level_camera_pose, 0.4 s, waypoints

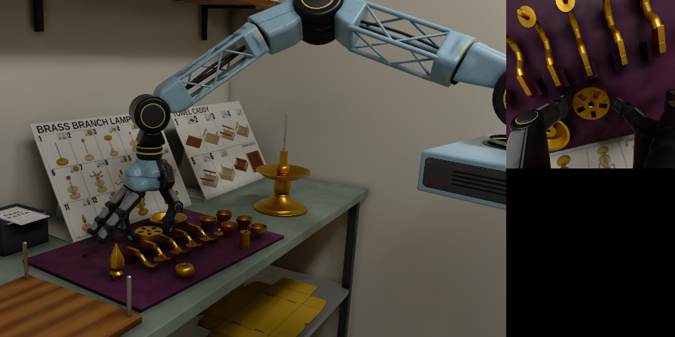R -224 441 1207, 1 100 0, -82 0 -57, 61, tips 0 -42 176, 30 124 157, 0 42 179, -30 124 157. Camera 476, 1 23 97, 100 -5 0
R444610552501600500418500443061t500500500i500500500m500500500r500500500

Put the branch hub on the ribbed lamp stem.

R444609552501600500418500443044t500522494i500489509m500464489r500489509
